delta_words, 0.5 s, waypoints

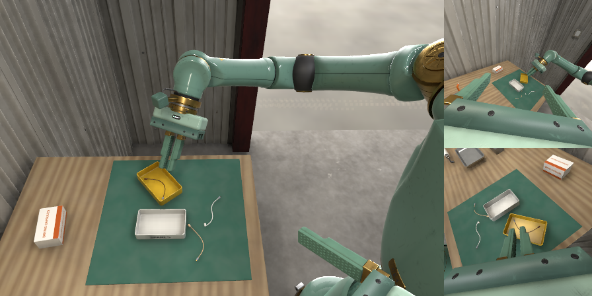R -101 573 464, -26 73 -63, -93 0 37, 10. L 63 333 129, -65 29 70, 75 5 66, 110. Camera 633, 2 74 67, 100 -3 0

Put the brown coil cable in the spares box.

R left 9 down 44 near 37 tipnear 3 tipleft 1 open 1 L right 0
